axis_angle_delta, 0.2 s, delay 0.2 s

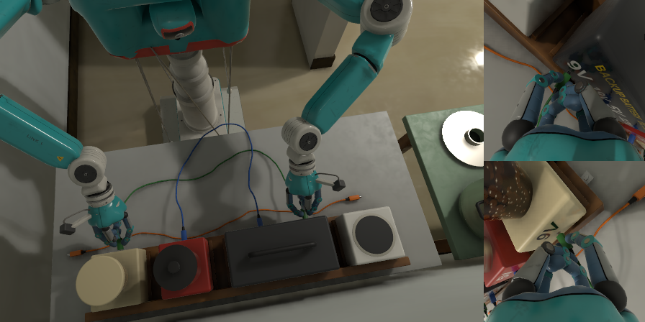R 634 -202 69, 67 0 -75, -75 0 -67, 0, tips 0 15 98, 11 0 124, 0 -15 75, -10 0 123. L 635 260 67, 66 3 -75, 75 3 66, 0, tips 0 -15 98, 11 0 124, 0 16 74, -9 0 123. Base. Camera 744 79 840, -33 6 -94, 16 99 1

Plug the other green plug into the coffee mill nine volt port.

right position: 0.5 0.1 -0.2; rotation: -0.06 -0.84 -0.54 0.2; thumb: 0.0 0.8 -1.3; index: -1.3 0.0 -0.6; middle: 0.0 -0.2 0.5; ring: 1.3 0.0 -0.7
left position: 0.5 -0.1 -0.2; rotation: 0.29 -0.92 0.27 0.2; gripper: 0.0; thumb: 0.0 -0.8 -1.3; index: -1.4 0.0 -0.7; middle: 0.0 0.1 0.6; ring: 1.3 0.0 -0.7
